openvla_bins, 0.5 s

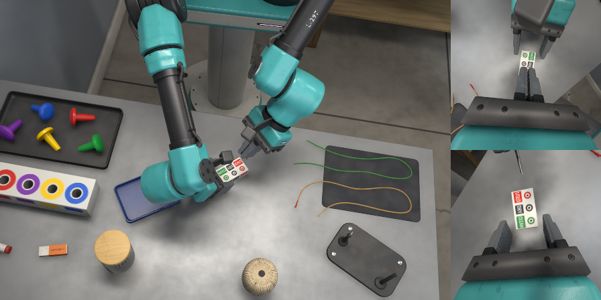R -17 62 1128, 56 -2 83, 54 77 -34, 58. L 51 2 1072, -53 63 57, -54 -77 35, 1. Camera 1071, 5 -44 -90

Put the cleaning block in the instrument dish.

139 125 137 128 128 128 157 132 112 98 128 128 128 1
